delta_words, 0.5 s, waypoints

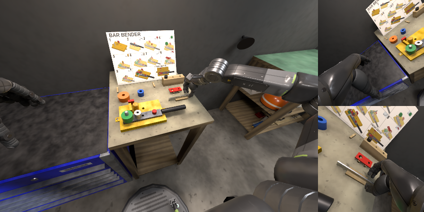R 186 397 477, 0 100 0, -29 0 96, 28, tips 15 26 125, 24 70 125, 6 68 125, -10 40 66, -21 39 59. L -299 212 145, 1 100 1, 29 0 -96, 96, tips 15 13 123, 21 -106 124, 4 -106 125, -12 -107 121, -28 -103 103. Base. Head -17 40. Camera 434, 3 73 68, 100 -4 0

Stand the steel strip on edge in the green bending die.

R down 7 tipaway 0 close 17t500510500i500492500m500490500r500500500l500499499 L right 0t500500500i500500500m500500500r500501500l500499499 B500500500
